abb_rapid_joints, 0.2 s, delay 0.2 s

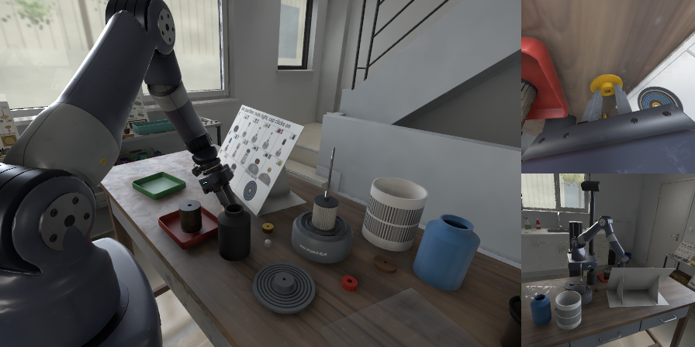R joints -40 57 81 -36 53 -55, 488 222 20, 23 -42 -88, 87 49 0, 25. Torso joints 570. Base. Camera 104 -372 438, 59 70 -40, 77 -64 3
MoveAbsJ [-39.7,57.0,81.4,-35.5,53.1,-54.7], vmax, fine, tool0;
g_MoveTo 25.1;
Set_torso [569.8];
Set_base [0.0,0.0,0.0];

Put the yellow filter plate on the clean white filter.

MoveAbsJ [-39.6,55.2,82.2,-35.1,53.9,-55.6], vmax, fine, tool0;
g_MoveTo 1.2;
Set_base [0.1,0.0,0.0];
